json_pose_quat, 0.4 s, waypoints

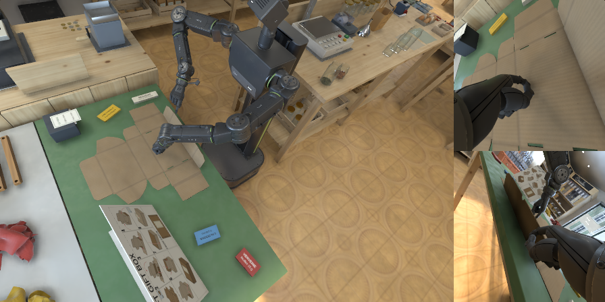R 402 -171 44, 25 8 -97, 74 63 24, 0, tips 28 66 79, 24 93 102, 4 34 53, -8 32 49, -18 31 46. L 597 50 29, -15 31 -94, -41 85 34, 0, tips 28 -65 80, 24 -91 102, 4 -34 54, -8 -31 49, -19 -32 46. Base. Camera 842 604 1036, -42 -34 -84, -79 59 16
{"right": {"position": [0.402, -0.171, 0.044], "rotation": [0.096, 0.419, 0.898, 0.091], "gripper": 0.000, "thumb": [0.028, 0.066, 0.079], "index": [0.024, 0.093, 0.102], "middle": [0.004, 0.034, 0.053], "ring": [-0.008, 0.032, 0.049], "little": [-0.018, 0.031, 0.046]}, "left": {"position": [0.597, 0.050, 0.029], "rotation": [0.038, 0.220, -0.960, -0.170], "gripper": 0.000, "thumb": [0.028, -0.065, 0.080], "index": [0.024, -0.091, 0.102], "middle": [0.004, -0.034, 0.054], "ring": [-0.008, -0.031, 0.049], "little": [-0.019, -0.032, 0.046]}, "base": [0.000, 0.000, 0.000]}

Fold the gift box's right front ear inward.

{"right": {"position": [0.408, -0.218, 0.017], "rotation": [0.113, 0.417, 0.897, 0.097], "index": [0.024, 0.094, 0.101], "little": [-0.018, 0.031, 0.047]}, "left": {"position": [0.594, 0.054, 0.017], "rotation": [0.043, 0.220, -0.955, -0.193], "index": [0.025, -0.090, 0.103], "middle": [0.005, -0.033, 0.054], "little": [-0.019, -0.031, 0.047]}}
